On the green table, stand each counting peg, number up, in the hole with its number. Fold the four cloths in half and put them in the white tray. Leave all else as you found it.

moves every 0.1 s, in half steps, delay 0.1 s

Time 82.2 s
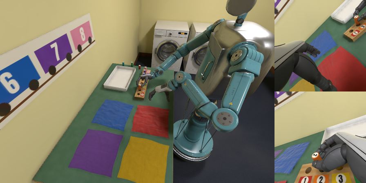C541 R507684483462542417409497540018t515532625i521565625m504564626e602627537 L536654412500600500598500479096t515512623i521394624m504394625e592617341

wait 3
R500502500
R499502498502500499500
R499502498
R501502497501500497500
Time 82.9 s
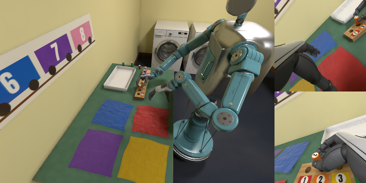C541 R507684483462543418409497540018t515532625i521565625m504564626e602627537 L536654412500600500598500479096t515512623i521394624m504394625e592617341

R500504500502500496500
R500504500502500496500
R499502498502500496500
R499502498
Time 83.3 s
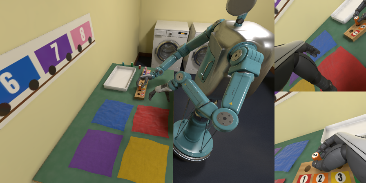C541 R507685483464545418408499540018t515532625i521565625m504564626e602627537 L536654412500600500598500479096t515512623i521394624m504394625e592617341

R499504498502500499500
R499506498
R500508500
R498510501
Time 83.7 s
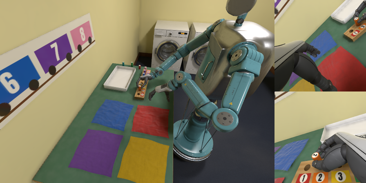C541 R507686482464546419408500540018t515532625i521565625m504564626e602628536 L536654412500600500598500479096t515512623i521394624m504394625e592617341

R498510501
R500510500
R500510500
R500510500
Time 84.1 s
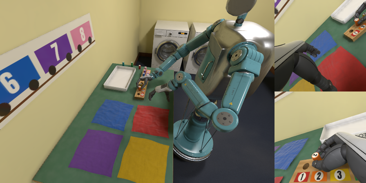C541 R507688482464546419408499540018t515532625i521565625m504564626e600627534 L536654412500600500598500479096t515512623i521394624m504394625e592617341

R500508500
R500506500
hold
R500502500
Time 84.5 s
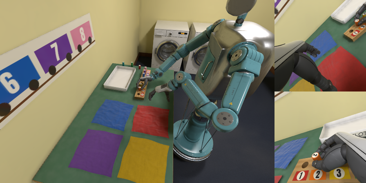C541 R507690482464546419408500540018t515532625i521565625m504564626e599627533 L536654412500600500598500479096t515512623i521394624m504394625e592617341

hold
hold
Rt501504499i500498500
Rt500501500i500499500m500499500
Rt500499500i500501500m500501500
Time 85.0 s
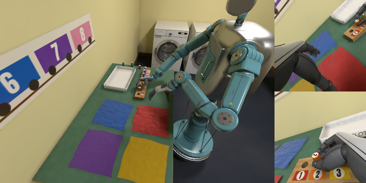C541 R507690482464546419408499540018t515532625i521565625m504564626e599627532 L536654412500600500598500479096t515512623i521394624m504394625e592617341

Rt500499500m500502500
Rt500498500i500502500m500502500
Rt500497500i500503500m500503500
Rt500493500i500506500m500505500
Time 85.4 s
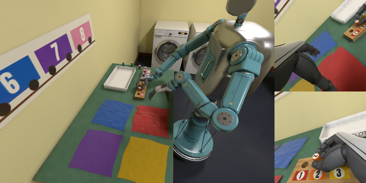C541 R507690482464546419408500540022t515530625i521567625m504566626e599627532 L536654412500600500598500479096t515512623i521394624m504394625e592617341

Rt500491500i500507500m500507500
Ri500505500
Ri500501500
hold
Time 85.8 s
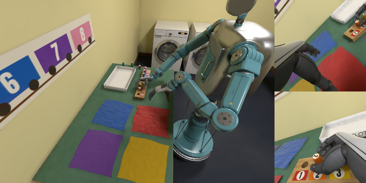C541 R507690482464546419408500540037t515521625i521574625m504573626e599627532 L536654412500600500598500479096t515512623i521394624m504394625e592617341

hold
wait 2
R500492500
R500482500
R500470500499500498500
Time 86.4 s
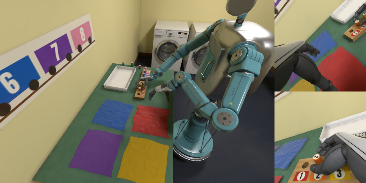C541 R507689482464546419408500540038t515520625i521573625m504573626e599627533 L536654412500600500598500479096t515512623i521394624m504394625e592617341

R501460497
R500456496
R501456495503498501500
R503464510508498498500
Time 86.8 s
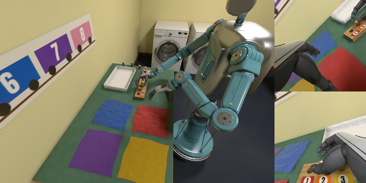C541 R507680481465546418408501540038t515520625i521573625m504573626e606631536 L536654412500600500598500479096t515512623i521394624m504394625e592617341

R501470522510502497500e538530474
R500468521507502496500
R502468520509502495500
R508464537517502493500
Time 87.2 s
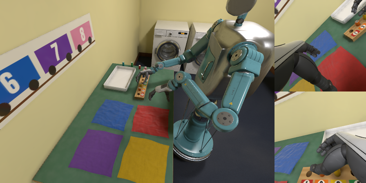C541 R507673486466553422408500540038t515520625i521573625m504573626e616639530 L536654412500600500598500479096t515512623i521394624m504394625e592617341

R513464559520502491500e518504520
R518470575522502490500
R520476579520500491500
R521478580520500491500
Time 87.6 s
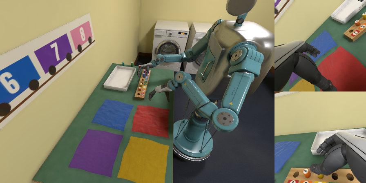C541 R511667499469566431409501541038t515520625i521573625m504573626e619639535 L536654412500600500598500479096t515512623i521394624m504394625e592617341

R521478580520500491500
R521480580520500491500
R521480580520500491500
R523480579519500489500
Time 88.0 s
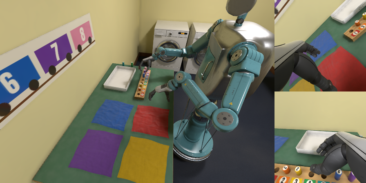C541 R515663517474577442409500542038t515520625i521573625m504573626e622635546 L536654412500600500598500479096t515512623i521394624m504394625e592617341

R523480579519500489500
R521480580520502491500
R521478580520502491500
R521480580520500491500
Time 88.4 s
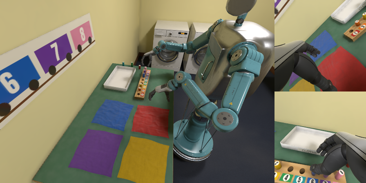C541 R521659537480588456410501543038t515520625i521573625m504574626e625628558 L536654412500600500598500479096t515512623i521394624m504394625e592617341

R521482580520500491500
R521482580520500491500
R521480580520500491500
R521480580519502489500
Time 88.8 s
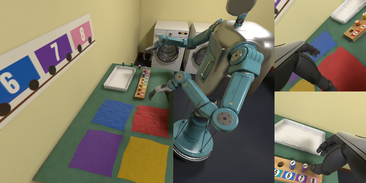C541 R525655553485594468410500543038t515520625i521573625m504574626e626623564 L536654412500600500598500479096t515512623i521394624m504394625e592617341

R521480580519502489500
R520480579520500491500
R520482579520500491500
R521482580520502491500e508466526
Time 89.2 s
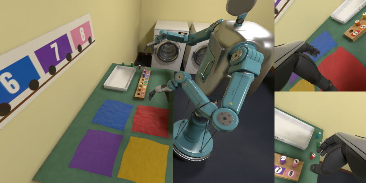C541 R531651573493598484410501544038t515520625i521573625m504574626e628615571 L536654412500600500598500479096t515512623i521394624m504394625e592617341

R522482578520502491500
R520484571518500492500
R516488560515500494500
R510490541510502494500
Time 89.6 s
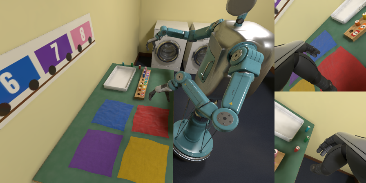C541 R535648587498600496410501545038t515520625i521573625m504574626e629610575 L536654412500600500598500479096t515512623i521394624m504394625e592617341

R505494525507502496500
R503498510
hold
R500500500
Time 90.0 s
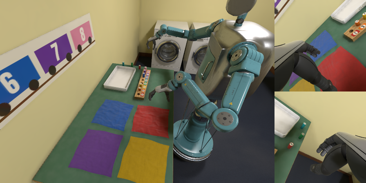C541 R536647592501600500411501545038t515520625i521573625m504574626e629608576 L536654412500600500598500479096t515512623i521394624m504394625e592617341

hold
B501499501
B505492509
B513480524
B521468538
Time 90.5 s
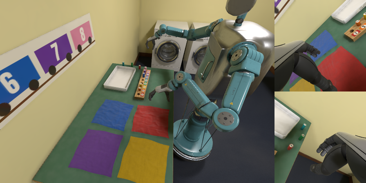C541 R533646592500600500410500544038t515520625i521573625m504573626e628608577 L536654411500600500598500481096t515512623i521394624m504394625e592617342

B528459547
B531455552
B530457552
B527462547
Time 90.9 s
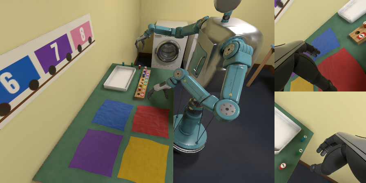C541 R503647594501600500405501530038t515520625i521573625m504574626e602608592 L534654416500600500600500496096t515512623i521394624m504394625e599617354

B521470536
B512482522
hold
hold
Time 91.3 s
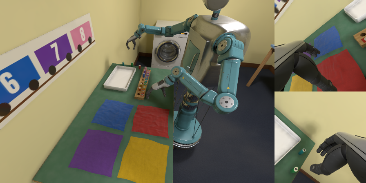C541 R484648593501600500402501520038t515520625i521573625m504574626e580608601 L532654419500600500600500506096t515512623i521394624m504394625e604617364

hold
hold
hold
hold
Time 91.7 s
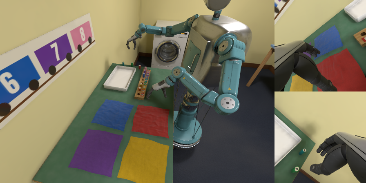C541 R486647592501600500402501521038t515520625i521573625m504574626e580608600 L532654418500600500600500505096t515512623i521394624m504394625e604617364

hold
R500502500 L500502500
R498512501e499516498 L498512501e503518505
R500528500e499536496 L500526500e505542509
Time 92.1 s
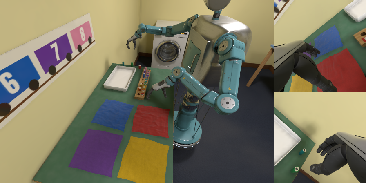C541 R485647592501600500402500521038t515520625i521573625m504574626e580608601 L532655418500600500600500505096t515512623i521394624m504394625e604617364

R500542500e499550496 L500540500e505556509
R500552500e499554496 L500550500e506560509
R500554500e499554496 L500554500e506558509
R500546500e498550499 L500546500e503554505
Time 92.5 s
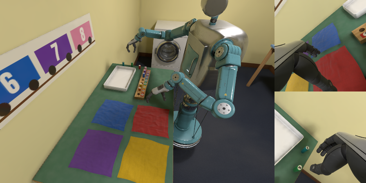C541 R485657592501600500402501521038t515520625i521573625m504574626e580618600 L532664418500600500600500505096t515512623i521394624m504394625e606628366

R500542500e496546501 L500542500e500552506
R500542500e496546501 L500542500e502552506
R500540500e496546501 L500540500e499550504
R500540500e496546501 L500540500e500552506
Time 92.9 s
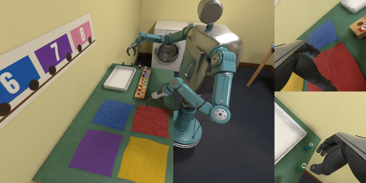C541 R485668592501600500402501521038t515520625i521573625m504574626e580631600 L532675418500600500600500505096t515512623i521394624m504394625e606642367

R500538500e496546501 L500540500e500554506
R500532500e497544503 L500534500e498552507
R500518500e497536503 L500520500e498546507
Re498518501 Le500526508
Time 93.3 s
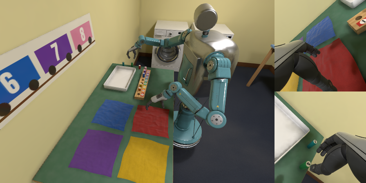C541 R485674592501600500402501521038t515520625i521573625m504574626e579639600 L532682418500600500600500505096t515512623i521394624m504394625e606651368

hold
hold
hold
hold
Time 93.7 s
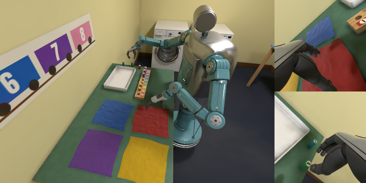C541 R485674592501600500402500521038t515520625i521573625m504574626e579641600 L532682418500600500600500505096t515512623i521394624m504394625e607654369

R500506500
R502508499
R502516499
R500524500
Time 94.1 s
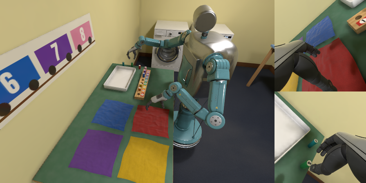C541 R486676592501600500402501521038t515520625i521573625m504574626e580641600 L532682418500600500600500505096t515512623i521394624m504394625e606654369

R500530500
R500532500
R502534499
R502536501
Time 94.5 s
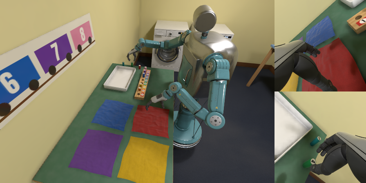C541 R486682592501600500402501521038t515520625i521573625m504574626e580643599 L532682418500600500600500505096t515512623i521394624m504394625e606654369

R501534502
R500534500
R502532499
R502526499
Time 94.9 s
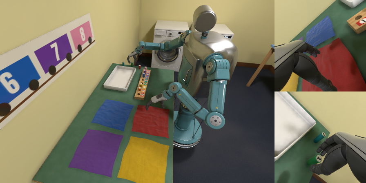C541 R486690592501600500402501521038t515520625i521573625m504574626e581646598 L532682418500600500600500505096t515512623i521394624m504394625e606654369

R500518500
R500510500
R500504500
R500502500
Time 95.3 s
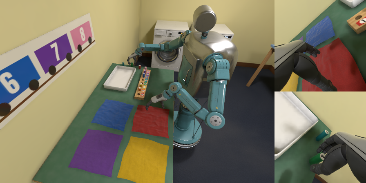C541 R486693592501600500402501521038t515520625i521573625m504574626e582647597 L532682418500600500600500505096t515512623i521394624m504394625e606654369

Rt500505500i500497500m500496500
Rt500508500i500495500m500494500
Ri500495500m500494500
Rt500507500i500495500m500494500
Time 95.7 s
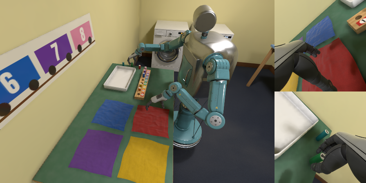C541 R486693592501600500402501521029t515526625i521569625m504569626e582647597 L532682418500600500600500505096t515512623i521394624m504394625e606654369

Rt500506500i500495500m500494500
Rt500505500i500495500m500494500
Rt500506500i500495500m500494500
Rt500502499i500499500m500498499
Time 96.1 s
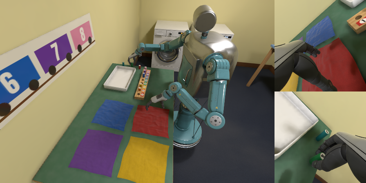C541 R486693592501600500402501521017t515531625i521564626m504563626e582647597 L532682418500600500600500505096t515512623i521394624m504394625e606654369

Rt500506498i500497499m500498499
Rt501507497
Rt501508498i500496499m501497499
hold
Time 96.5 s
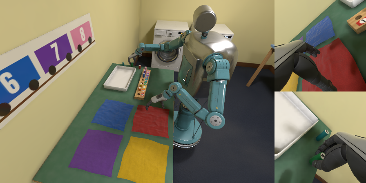C541 R486693592501600500402501521015t515532624i521563626m504562626e582647597 L532682418500600500600500505096t515512623i521394624m504394625e606654369

hold
R500492500
R500480500
R500462500
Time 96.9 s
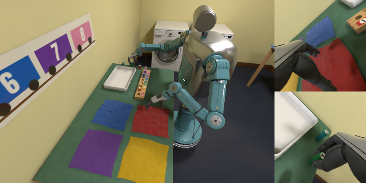C541 R486691592501600500402501521015t516533625i522563626m504562626e582646597 L532682418500600500600500505096t515512623i521394624m504394625e606654369

R500448500
R501436496
R502434485
R506452461
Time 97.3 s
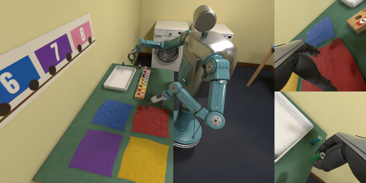C541 R486680591500600500402500521015t516533625i522563626m504562626e581644599 L532682418500600500600500505096t515512623i521394624m504394625e606654369

R512478437
R515494424
R514496422
R514498422
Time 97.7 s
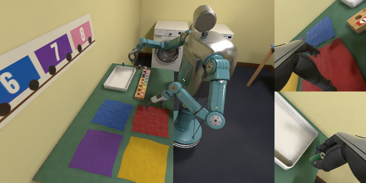C541 R489675578500600500402500521015t516533625i522563626m504562626e579644598 L532682418500600500600500505096t515512623i521394624m504394625e606654369

R515496424
R515496424500498500500
R515498424
R514498422
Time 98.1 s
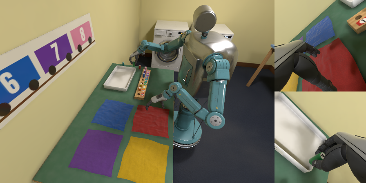C541 R492674561500600500402500520015t516533625i522563626m504562626e576649592 L532682418500600500600500505096t515512623i521394624m504394625e606654369

R514496422
R514496422
R515498424
R519500424
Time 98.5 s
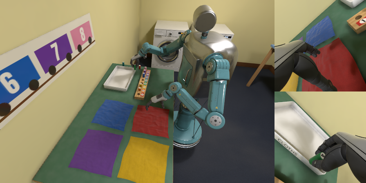C541 R495674544500600500402500520015t516533625i522563626m504562626e572653584 L532682418500600500600500505096t515512623i521394624m504394625e606654369

R523502425
R528506426t499506499
R531510430
R533512431e494516462
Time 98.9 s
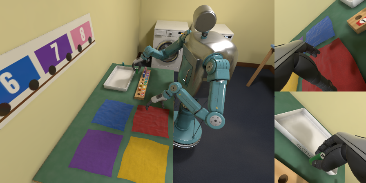C541 R501675526500600500402500520015t515532625i522563626m504562626e568658572 L532682418500600500600500505096t515512623i521394624m504394625e606654369

R535512430500500500500e496516462
R535512430e496516455
R534514433e500518454
R527524445e505516465
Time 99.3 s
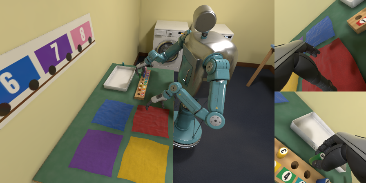C541 R509677512500600500402500520015t515532625i522563626m504562626e567661563 L532682418500600500600500505096t515512623i521394624m504394625e606654369

R521532461
R511530480
R503522495
R500512500
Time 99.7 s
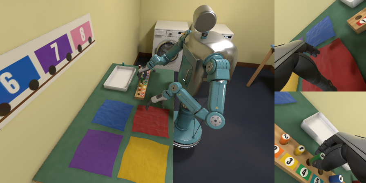C541 R512683506500600500402500520015t515532625i522563626m504562626e569663560 L532682418500600500600500505096t515512623i521394624m504394625e606654369

Rt501507498i499496499m500496498
hold
hold
hold
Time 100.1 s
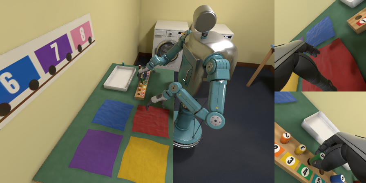C541 R512684506500600500402500520015t515532625i521563626m504562626e570664560 L532682418500600500600500505096t515512623i521394624m504394625e606654369

R500502500
R500506500
R500510500
R500510500
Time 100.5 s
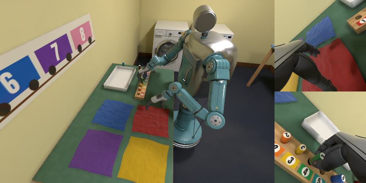C541 R512685506500600500402500520015t516532625i521563626m504562625e570664560 L532682418500600500600500505096t515512623i521394624m504394625e606654369

R500510500
R500510500
R500510500
R500510500
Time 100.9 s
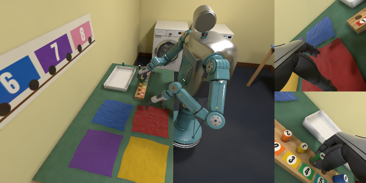C541 R512687506500600500402500520015t516532625i521563626m504562625e571665560 L532682418500600500600500505096t515512623i521394624m504394625e606654369

R500510500
R500510500
R500510500
R500508500
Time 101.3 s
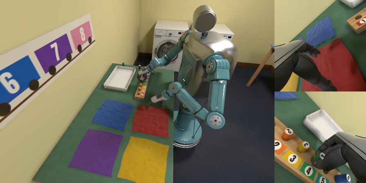C541 R512689506500600500402500520015t516532625i521563626m504562625e572665561 L532682418500600500600500505096t515512623i521394624m504394625e606654369

R500506500
hold
hold
hold
Rt500503499i500498499m500499499
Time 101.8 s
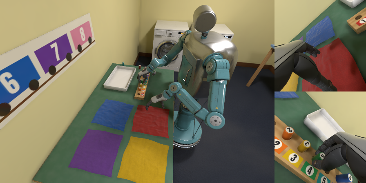C541 R512690506500600500402500520015t516532625i521563626m504562625e572665561 L532682418500600500600500505096t515512623i521394624m504394625e606654369

Rt500499500i500499500m500499500
Ri500501500m500501500
Rt500499500i500502500m500502500
Rt500498500i500503500m500503500
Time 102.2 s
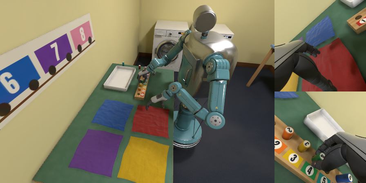C541 R512690506500600500402500520018t515530625i521564626m504563626e572665561 L532682418500600500600500505096t515512623i521394624m504394625e606654369

Rt500497500i500503500m500503500
Rt500492500i500508500m500508500
Rt500491500i500508500m500508500
Ri500505500
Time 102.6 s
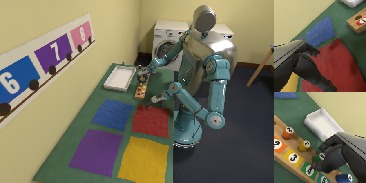C541 R512690506500600500402500520029t515525625i521570626m504569626e572665561 L532682418500600500600500505096t515512623i521394624m504394625e606654369

Rt500497499
hold
hold
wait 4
R500492500
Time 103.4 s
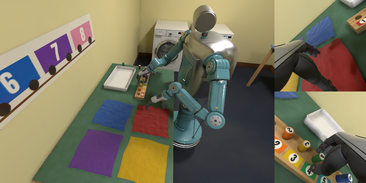C541 R512690506500600500402500520037t515521624i521573626m504573626e572665561 L532682418500600500600500505096t515512623i521394624m504394625e606654369

R500478500
R498456501
R497442505
R484450527
